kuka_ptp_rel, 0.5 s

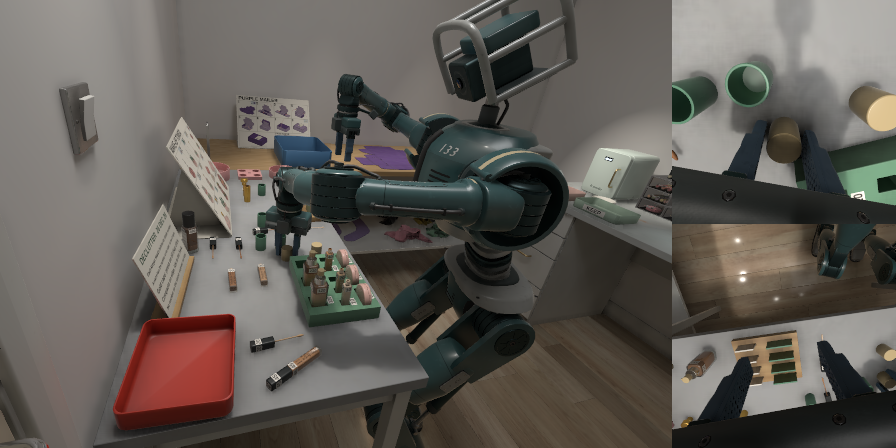R joints 105 81 -78 127 109 -110 30, 310 -330 1031, 0 0 -100, -34 94 0, 68. L joints 90 5 -105 80 92 -75 150, 455 -39 821, 0 -1 -100, -97 26 0, 36. Torso joints 336. Base. Camera 404 765 1305, -8 -90 -43, -99 4 11

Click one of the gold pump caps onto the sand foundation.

R: PTP_REL {A1 0.02, A2 0.03, A3 0.02, A4 0.05, A5 0.02, A6 -0.01, A7 0.03}
L: PTP_REL {A1 1.48, A2 0.61, A3 1.22, A4 1.13, A5 0.96, A6 -1.52, A7 0.26}
L: GRIP(21.8)
